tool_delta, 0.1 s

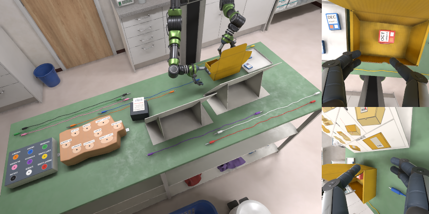R 220 967 934, 78 62 -9, -61 71 -36, 69, tips 0 -44 146, 12 42 146, -12 42 147. L 407 949 1163, 6 98 -17, -94 0 -35, 65, tips 0 42 145, 12 -41 147, -12 -41 147. Base. Camera 1078, -8 81 59, 100 9 0

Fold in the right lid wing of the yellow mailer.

R501502503500500500501t500500500i500500500m500500500 L497500520500499500501t500500500i500499500m500500500 B500500500
